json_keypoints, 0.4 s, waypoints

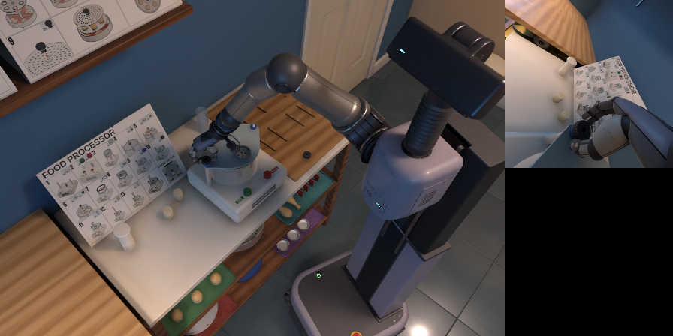R 435 -418 216, 0 0 -100, 95 -33 0, 35, tips 13 15 105, 20 62 105, 5 63 106, -8 34 55. Base. Camera 663 388 1257, -27 -54 -80, -90 44 0
{"arm": {"points": [435.6, -417.8, 335.8, 409.2, -409.4, 215.9, 460.9, -427.2, 215.7], "thumb": [12.8, 15.4, 104.6], "index": [20.4, 62.4, 105.3], "middle": [4.9, 63.0, 105.6], "ring": [-8.5, 34.0, 55.3]}, "base": [0.0, 0.0, 0.000]}

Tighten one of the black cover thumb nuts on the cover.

{"arm": {"points": [433.6, -417.5, 335.7, 412.3, -434.8, 215.6, 454.7, -399.2, 215.8], "thumb": [12.7, 15.7, 104.5], "index": [20.4, 61.7, 105.2], "middle": [4.9, 62.3, 104.7], "ring": [-8.8, 34.3, 54.8]}, "base": [0.5, 0.4, 0.000]}
